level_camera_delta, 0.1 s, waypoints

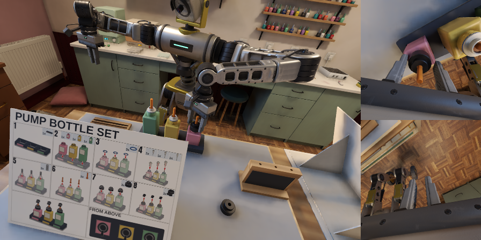R -382 309 798, 0 100 0, -88 0 47, 18. L 105 402 490, 0 100 0, -65 0 76, 52. Base. Camera 533, 7 62 78, 99 -11 0

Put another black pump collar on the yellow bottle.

R501500500500499499500 L501462499500500500500 B500500500
